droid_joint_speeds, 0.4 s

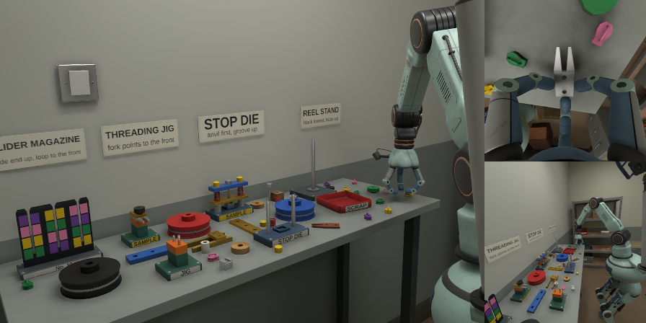R joints 47 25 107 10 43 63, 306 -349 24, 0 1 -100, -46 -89 -1, 29, tips 0 -26 133, 19 12 132, -16 10 131. Torso joints 259. Base. Camera -243 922 414, 70 -69 -20, -71 -70 -4

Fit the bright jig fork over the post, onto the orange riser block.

[-0.07, -0.33, 0.00, -0.06, 0.32, -0.06, 0.90, 0.000, 0.000, 0.000, 0.002, -0.002, 0.001, -0.004, 0.001, 0.001, 0.000, 0.000, 0.000, 0.000]
